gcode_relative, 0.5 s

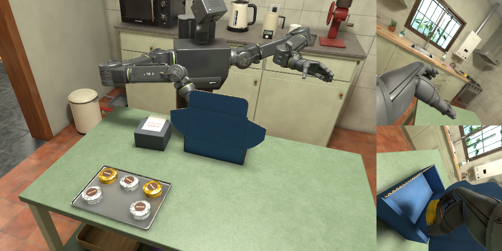R 528 -87 115, 42 -13 -90, 44 89 7, 58, tips 13 5 105, 18 76 105, 3 76 105, -10 70 102, -22 71 93. L 497 367 273, 96 -18 -21, -20 -97 -10, 81, tips 13 10 103, 18 -89 104, 3 -89 105, -11 -90 102, -24 -88 86. Base. Camera 1372 -254 697, -81 12 -57, 14 99 2

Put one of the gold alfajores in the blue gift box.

T1 G91 G1 X6.3 Y6.1 Z-1.1 A0.6 B0.4 C1.6 S43.1
T2 G91 G1 X0.3 Y0.4 Z-0.2
